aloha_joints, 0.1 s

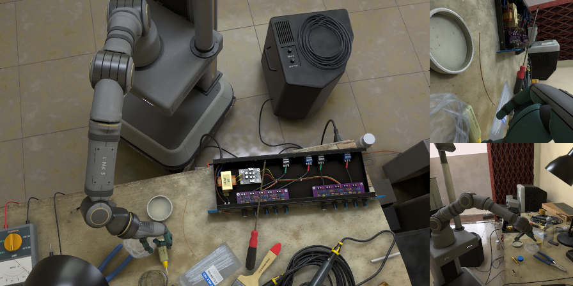R joints -37 54 -12 66 -111 -61 26, 501 403 738, 40 42 -81, -72 69 0, 22, tips 13 15 105, 13 62 106, 6 37 63. Torso joints 368. Camera 464 552 1806, -25 -17 -95, -56 83 0
[-0.643, 0.943, -0.215, 1.143, -1.944, -1.066, 0.454, 0.27, 0.013, 0.015, 0.105, 0.013, 0.062, 0.106, 0.006, 0.037, 0.063, 0.368]

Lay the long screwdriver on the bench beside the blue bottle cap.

[-0.639, 1.001, -0.218, 1.063, -1.961, -1.092, 0.477, 0.27, 0.013, 0.016, 0.105, 0.013, 0.062, 0.106, 0.006, 0.037, 0.063, 0.368]
